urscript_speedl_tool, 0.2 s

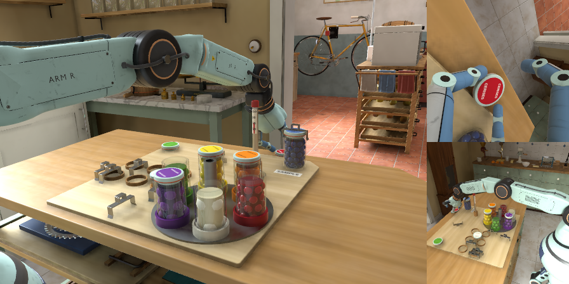R 188 334 1019, 37 85 37, 92 -38 -5, 75, tips 0 -26 147, 38 22 147, -56 33 147. Base. Camera 366, -1 30 95, 100 4 0

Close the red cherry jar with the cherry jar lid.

speedl(in_tool([-0.008, -0.008, 0.018, 0.00, 0.00, 0.00]), a=5)
rq_move(121)
set_thumb([0.000, 0.000, 0.000])
set_index([0.000, 0.000, 0.000])
set_middle([0.000, 0.000, 0.000])
set_base([0.000, 0.000, 0.00])
